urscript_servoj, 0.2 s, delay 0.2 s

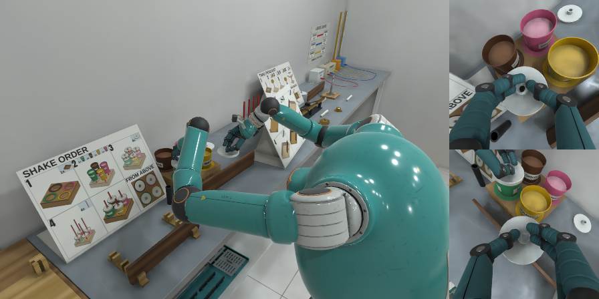R joints 52 49 -19 119 -127 87 -84, 536 -164 156, 58 31 -75, 66 -72 21, 12, tips 0 -15 145, 12 12 145, -12 17 147. L joints 80 25 -45 79 43 -76 105, 650 -24 137, 58 -26 -77, -62 -75 -22, 7, tips 0 11 144, 12 -6 144, -12 -20 146. Torso joints 468. Base. Camera -80 709 722, 52 -71 -48, -81 -59 0
servoj([0.9004, 0.8473, -0.3258, 2.0739, -2.2098, 1.5161, -1.4635]) # right
rq_move(230) # right
set_thumb([0.000, -0.015, 0.145]) # right
set_index([0.012, 0.012, 0.145]) # right
set_middle([-0.012, 0.017, 0.147]) # right
servoj([1.3967, 0.4338, -0.7825, 1.3802, 0.7477, -1.3329, 1.8318]) # left
rq_move(240) # left
set_thumb([0.000, 0.011, 0.144]) # left
set_index([0.012, -0.006, 0.144]) # left
set_middle([-0.012, -0.020, 0.146]) # left
set_torso([0.468])
set_base([0.000, 0.000, 0.0000])

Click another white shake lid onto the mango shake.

servoj([0.9064, 0.8501, -0.3216, 2.0792, -2.2074, 1.5208, -1.4605]) # right
rq_move(255) # right
set_thumb([0.000, -0.010, 0.143]) # right
set_middle([-0.012, 0.009, 0.144]) # right
servoj([1.4135, 0.4364, -0.7651, 1.3744, 0.7760, -1.3573, 1.8244]) # left
rq_move(227) # left
set_thumb([0.000, 0.015, 0.144]) # left
set_index([0.012, -0.011, 0.144]) # left
set_middle([-0.012, -0.023, 0.146]) # left
set_base([0.000, 0.000, 0.0001])
